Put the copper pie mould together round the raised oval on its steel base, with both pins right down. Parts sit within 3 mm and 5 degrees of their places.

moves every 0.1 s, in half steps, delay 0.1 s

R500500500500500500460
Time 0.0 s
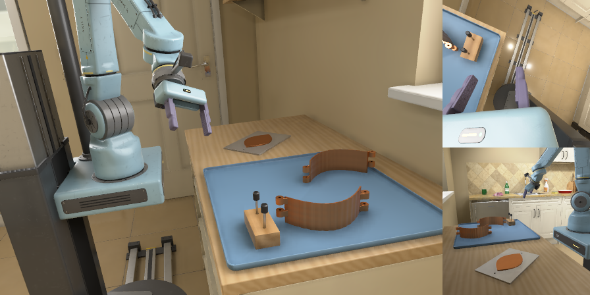C520 R475542401514575435427463442072e422448472

R511504507500498500460
R526508515502496498460
R548514528504494498468
R570522541505490495500
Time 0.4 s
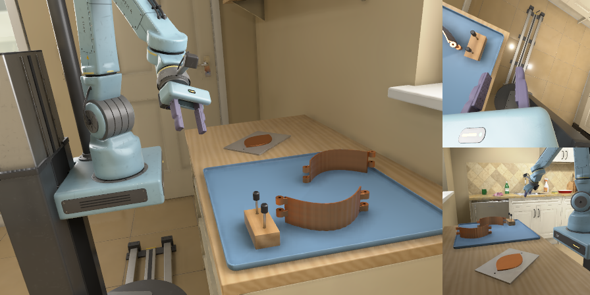C520 R479544404516575436428464441038e423448472

R587528551507486495500
R594530555509484495500
R596530556511484493500
R594530558511484493500
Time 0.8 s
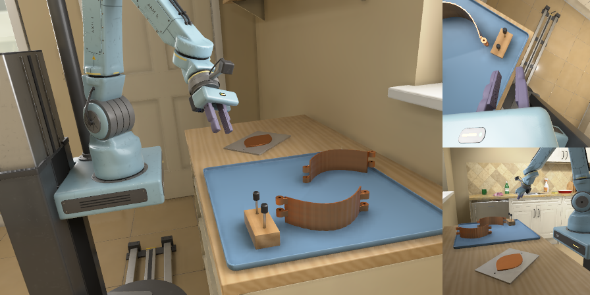C520 R497550415524578442433470432026e433450468

R594530558511482495500
R594528556512482496500
R594528556514482496500
R592530557514482496500
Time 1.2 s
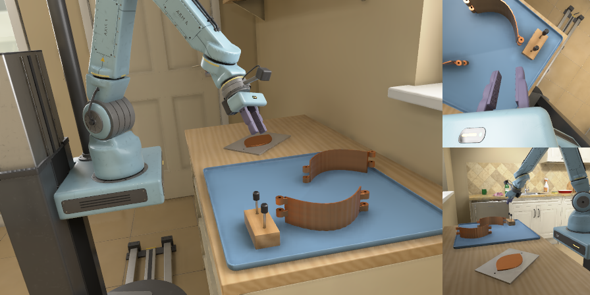C520 R518556427534581453442479422026e445454465

R594530558512480498500
R594530556512480498500
R592528557512482500500e561536472
R592530557512482500500
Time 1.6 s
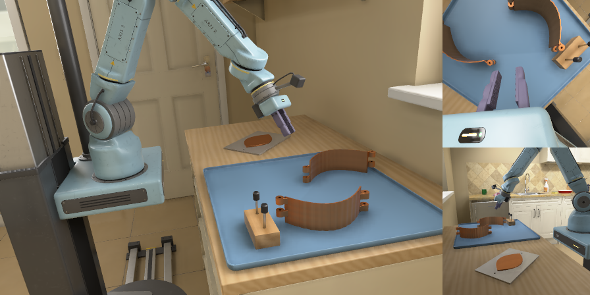C520 R538562440541585466453488413026e459460462

R592530555512484500500
R592530557510484503500
R592530557510484503500
R592532559510484503500
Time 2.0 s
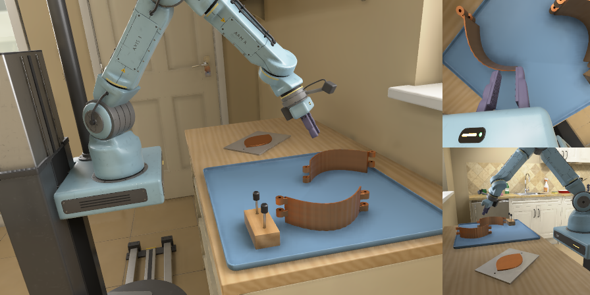C520 R558569452542588479464494407026e473470456

R588534555508486503500
R581538552506488503500
R563536538504492501500
R542530525502496500500
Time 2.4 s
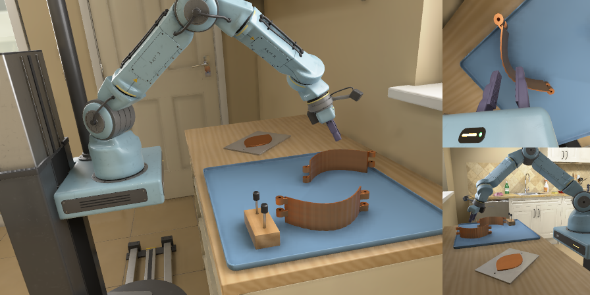C520 R576577464541590488473500404026e488484454

R520518512
R507508505
hold
hold
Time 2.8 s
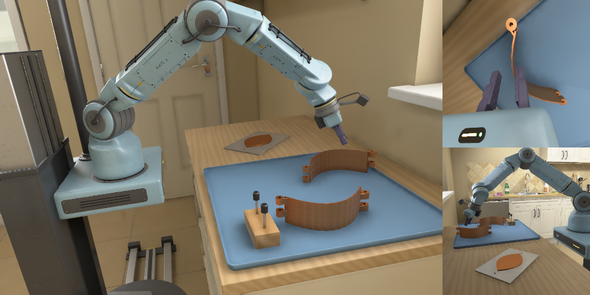C520 R581580466542590489474500403026e493490455

hold
R498512500500498500500
R499526504
R501538506502498500500
R501540506502498500486
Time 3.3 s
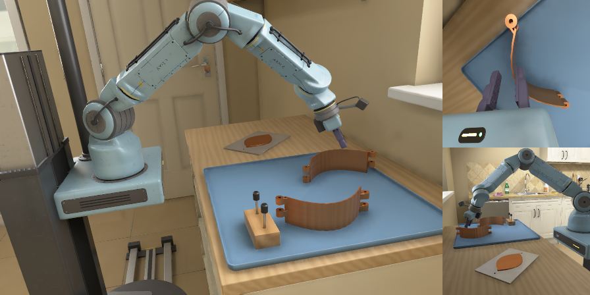C520 R580584467542590489475500403026e494491455

R501536506
R501528508
R501516504
hold
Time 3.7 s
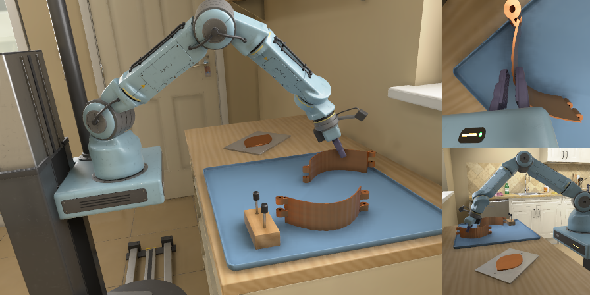C520 R581591468542590490476501403012e497494456

hold
R500500500498500500488
hold
R500500502500500500500
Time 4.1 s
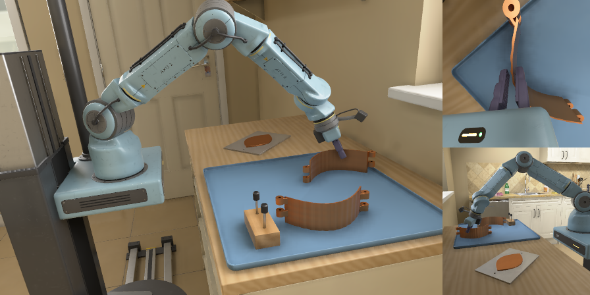C520 R581591468542590490476500403010e497495457

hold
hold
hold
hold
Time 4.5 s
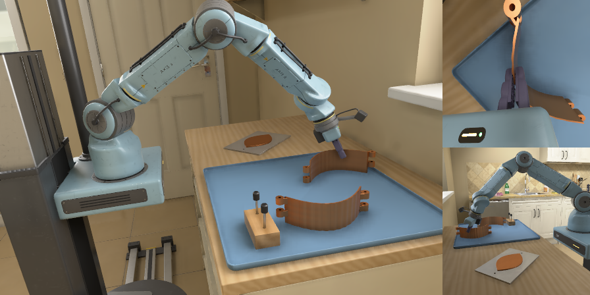C520 R581591468542590490475501403003e497495457

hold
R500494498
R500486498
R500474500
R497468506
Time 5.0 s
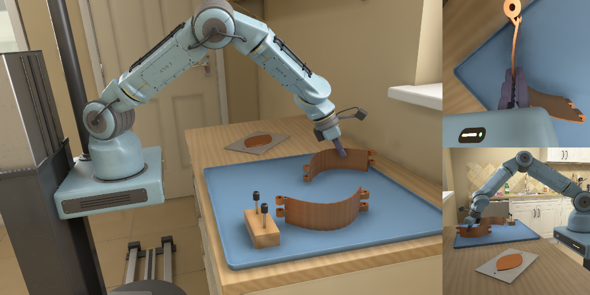C520 R581589468542590490476501403003e497494456

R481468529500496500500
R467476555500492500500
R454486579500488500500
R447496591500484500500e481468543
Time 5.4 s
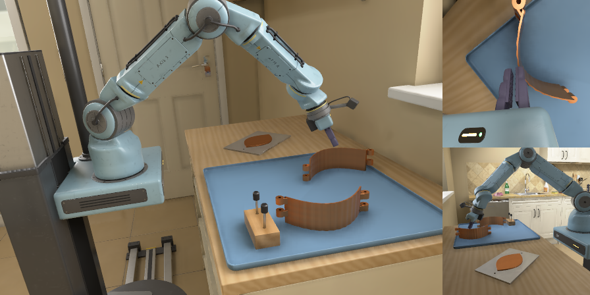C520 R576583476543590492480501402005e493488459

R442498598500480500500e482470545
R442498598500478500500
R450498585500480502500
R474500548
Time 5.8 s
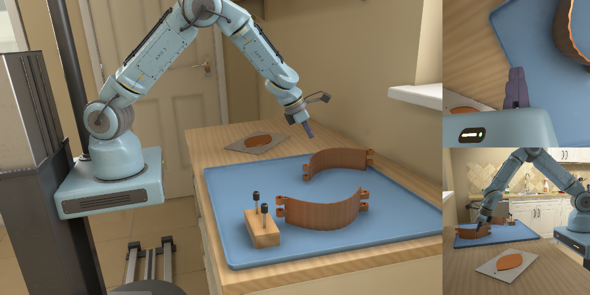C520 R563583497544590498495500400000e489481469

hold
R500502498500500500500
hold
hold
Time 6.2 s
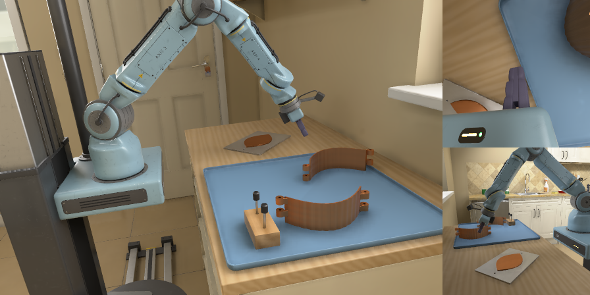C520 R561583501543590499498500400000e488480472

hold
R508496487500502500500
R518494469500506500526
R532490448500510500500
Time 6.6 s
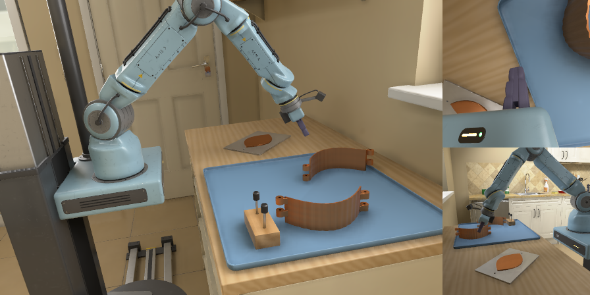C520 R562582499543590499496500400000e488480472

R544484432500514500500
R550482419500518500500
R552482417500520500500
R550488419498518500500
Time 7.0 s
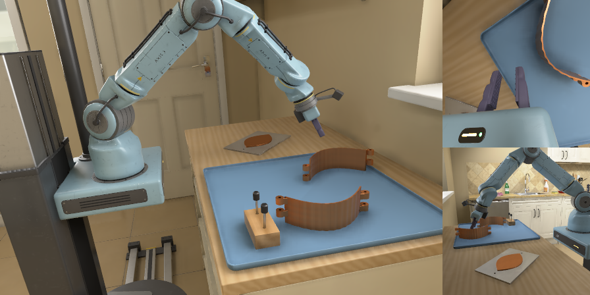C520 R572579484543590494485501401026e490483464

R543494430498514500500
R530504452500508500500
R518512469
R508512487
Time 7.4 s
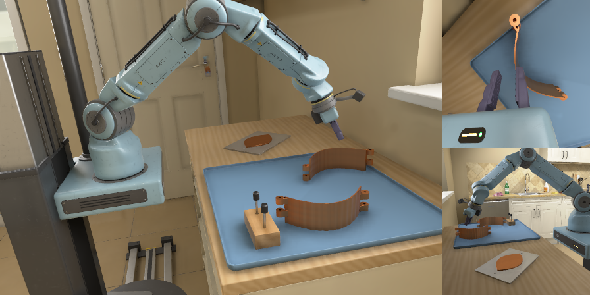C520 R580578470542590490476500403026e492488457

hold
hold
R500500500
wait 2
R500514502
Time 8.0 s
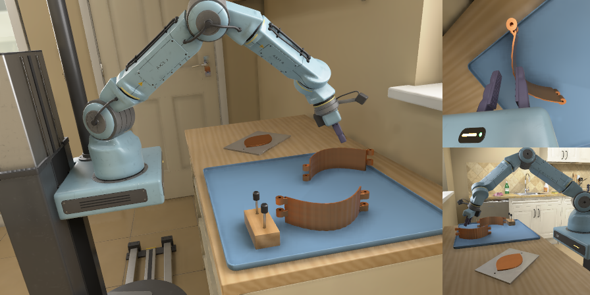C520 R581580469542590490476500403026e493489456

R501528504
R501538506502500500500
R501540504502500498486
R501536504
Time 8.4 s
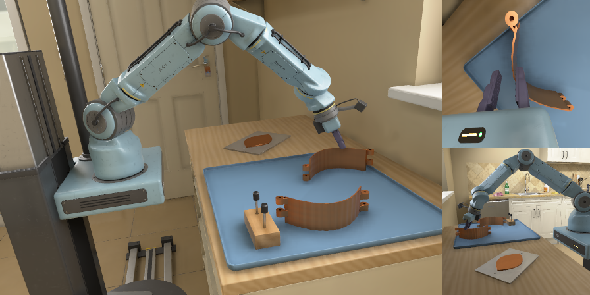C520 R581586470542590491476501403026e495492457

R501530506
R501516506
hold
hold
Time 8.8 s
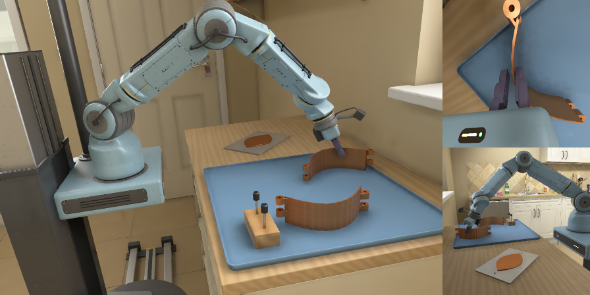C520 R581591471543590491476501403012e498495459

R500500500500498500488
hold
hold
hold
hold
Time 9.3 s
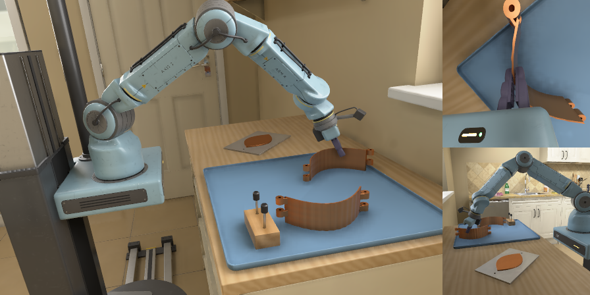C520 R581591471543590491477501403003e497495458

hold
hold
hold
R500494500
R500486500
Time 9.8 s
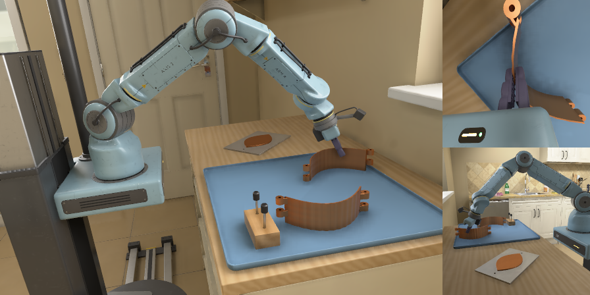C520 R581591471543590491477501403003e497495459

R500474500
R497468504
R483470526500498502500
R467476555500494502500
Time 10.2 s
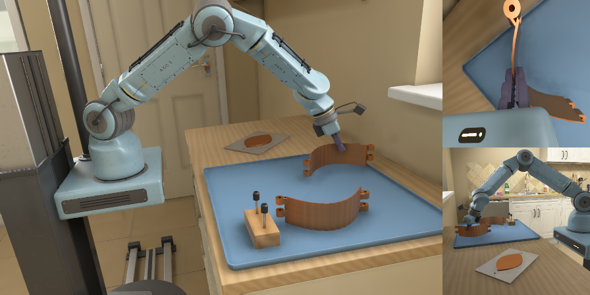C520 R581586472543590491477501403003e496492458

R452482579498488500500
R445490590498484500500
R442496594500480500500e481470543
R442498594500478500500
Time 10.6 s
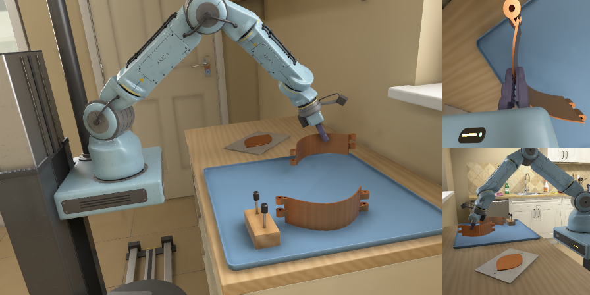C520 R572583487543590494485501401003e492485466

R440498598500478500500
R440498598498478502500
R442500594498476502500
R442498594500476500500
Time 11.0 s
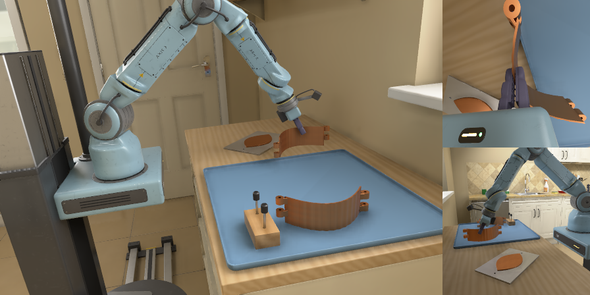C520 R559583508543590501502500400003e488479476

R442498596500476500500
R444498594500476500500
R440500596500476500500
R440500596498476500500
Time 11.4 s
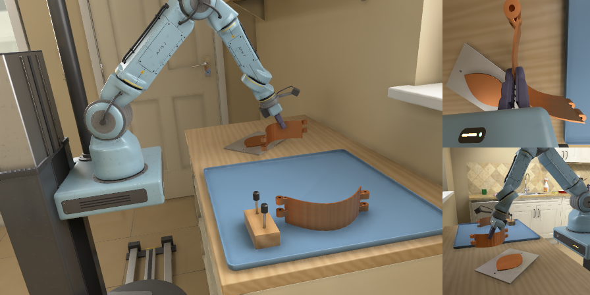C520 R546582528543590509520501402003e484476487

R440500596498478500500e491500543
R442502594500480500500e491502543
R443504592500482500500
R450508581500484500500
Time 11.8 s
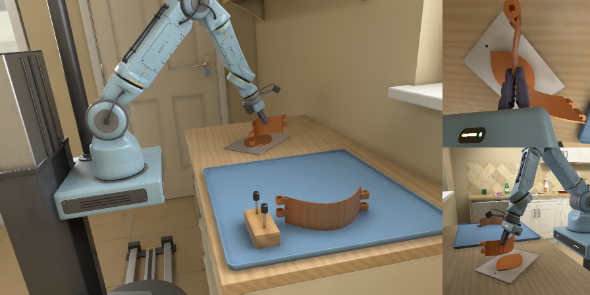C520 R533583549541590516536500407003e481475498

R462510561
R475512538500496500500
R488508516
R497502504
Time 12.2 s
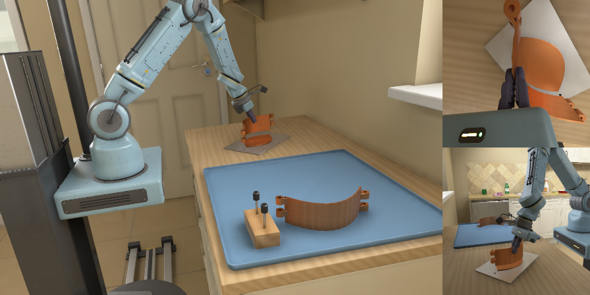C520 R525585563540590519543500410003e480477507

hold
hold
hold
R500508498
R498516496498498500500
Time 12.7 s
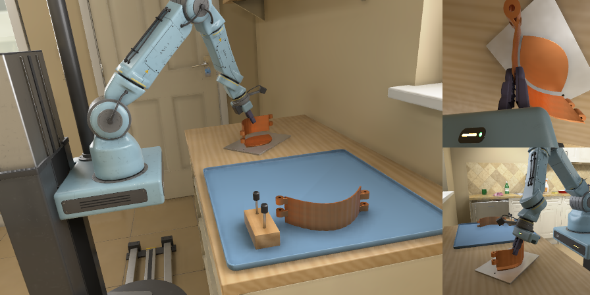C520 R525585563539590519543500410003e480477507

R498518496
R500514498500498500500
R500512498
R500510498
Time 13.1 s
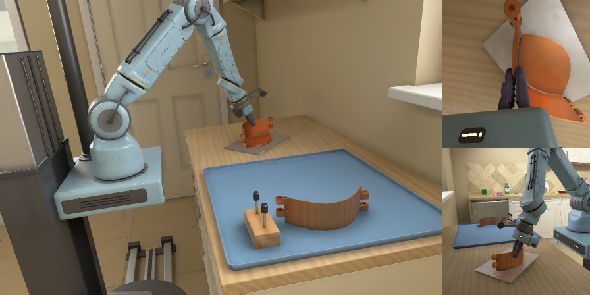C520 R525589563539590519544500410003e481479509

hold
hold
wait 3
R500500500500500500510
R500500500500500500505
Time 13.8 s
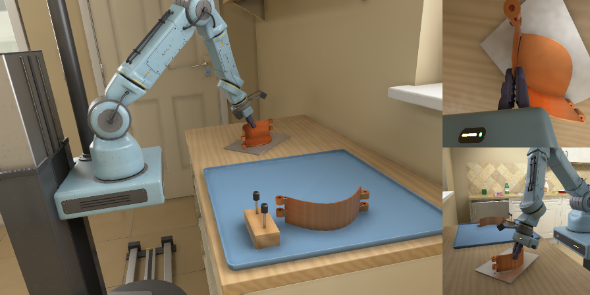C520 R525590563539590519544500410003e482479509

hold
hold
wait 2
R500496498
R501488496
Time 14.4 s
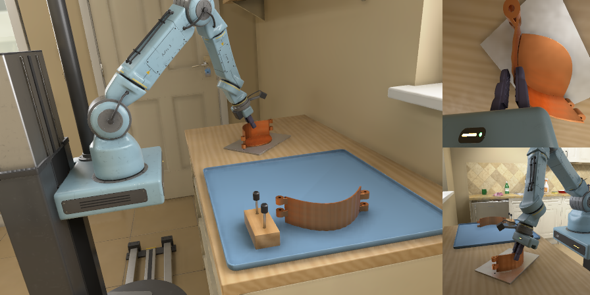C520 R525590563539590519544500410011e482479509

R503474496
R501462496
R500450498
R500444500
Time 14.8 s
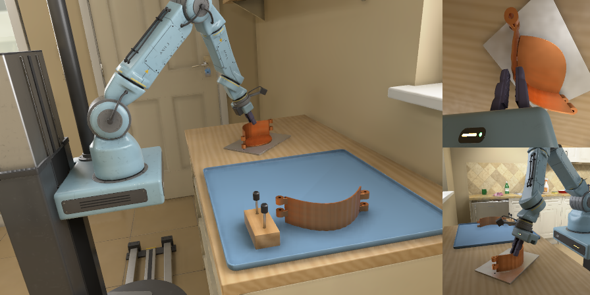C520 R525585562539590520544500410011e480477506

R500452500
R502466500
R502484500
hold
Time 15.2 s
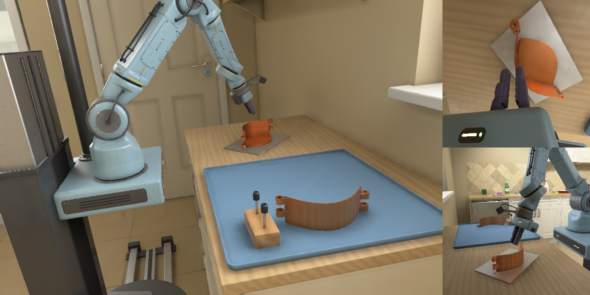C520 R525575562539590520544500410011e476472501

hold
R500500500
B500499500
B500493500
R500500500 B500480500
B500466500
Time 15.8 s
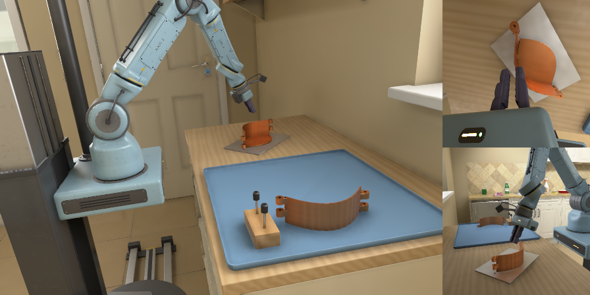C520 R525574561539590519544500410011e476472500

B500454500
B499446500
B499442500
B500442500
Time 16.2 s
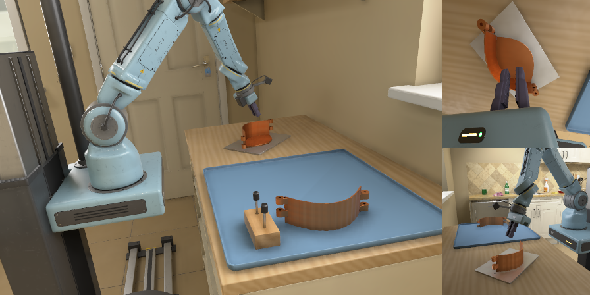C520 R528574543539590519544500410011e479472482

B500446500
B500453500
B500463500
B499476500
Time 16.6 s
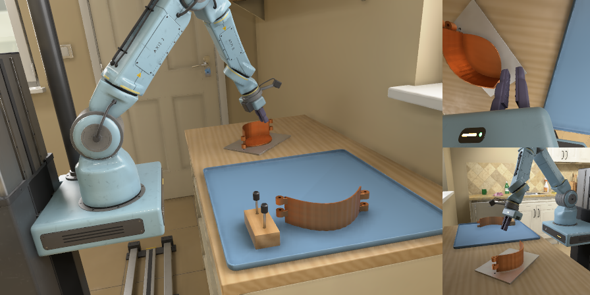C520 R532574519539590520544500410011e483472458

B500490500
hold
hold
hold
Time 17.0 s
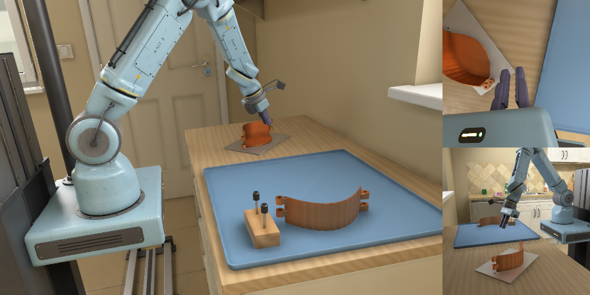C520 R534574513539590520544500410011e484472452

hold
hold
hold
R502500484500502500515
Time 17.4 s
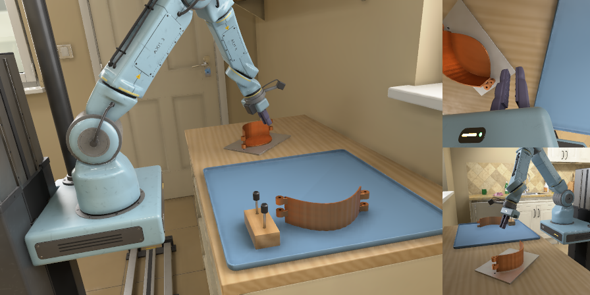C520 R533574513539590519544500410011e484472452

R503500461500506500500
R506498435500510500500
R507500416500514500500
R508500402500516500500
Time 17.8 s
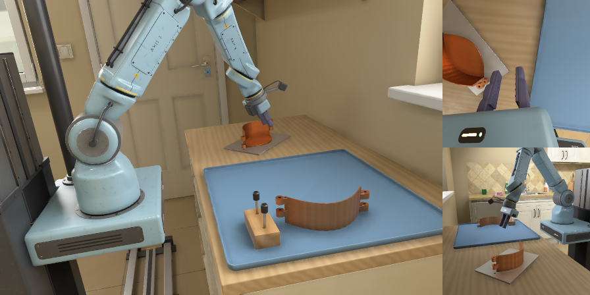C520 R534574505540590518541500409026e483470449

R507500394500518500500
R508500392500520502500
R508500392500522502500
R509500396500522500500
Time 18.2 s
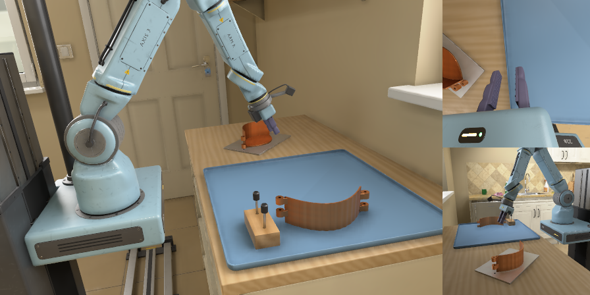C520 R536574483542590513528500404026e478465441

R509498394498522500500
R509498394498522500500
R508500390500524500500
R509500394500524500500
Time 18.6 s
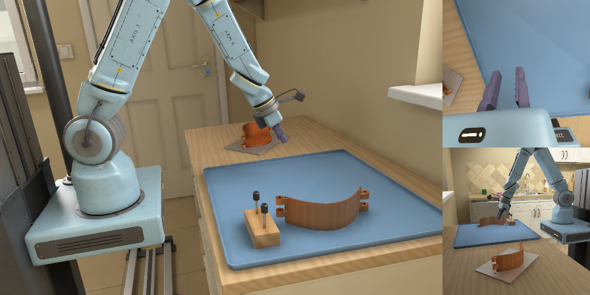C520 R538574460543590505512500401026e474462434

R507500394500524500500
R507500394500522500500
R509500394498522500500
R508500392498522500500
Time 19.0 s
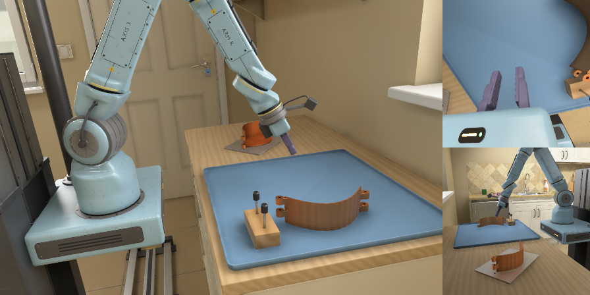C520 R539574437543590498495500400026e472461426

R508500392500520502500
R508502392500520500500
R509504394500520500500
R508506404500516500500
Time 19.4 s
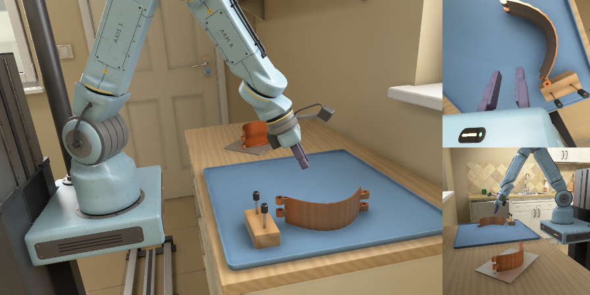C520 R541574414542590491479500402026e472462415

R504510409500514500500
R504516437
R503516463
R502510484
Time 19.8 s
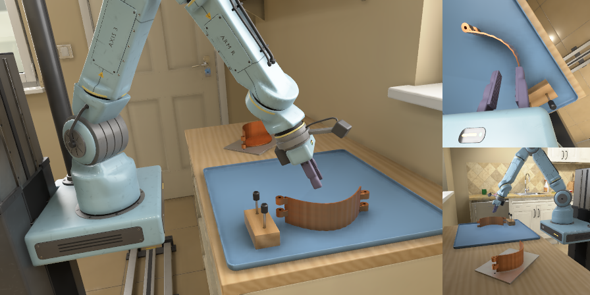C520 R542577395541590487470500405026e473465405

hold
hold
R500500500500502500500
hold
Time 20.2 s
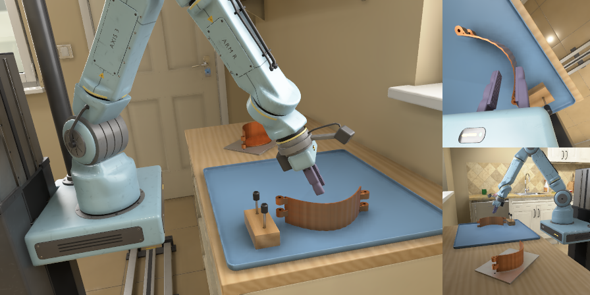C520 R542578393541590487470500405026e474466405

hold
R500514502
R501530504
R503536506500498502500
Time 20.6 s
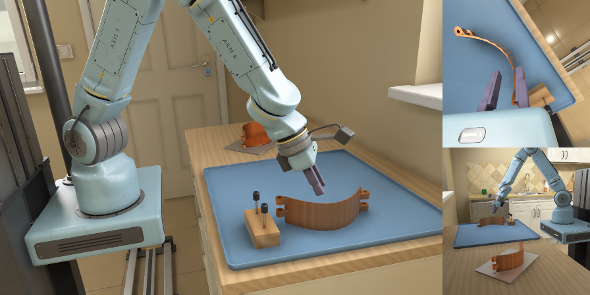C520 R542579393541590487469500405026e475466406

R500526502500498500500e541516567
R500520500e537514572
R503518506500500500486e532516558
R502524502e530520543
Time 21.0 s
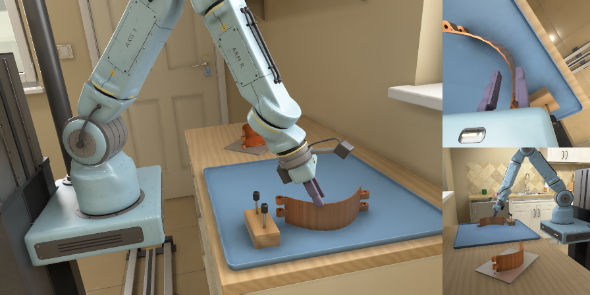C520 R543586394541590488470500405026e484469419

R502528504498500500500e533524538
R503522506e524518527
hold
hold
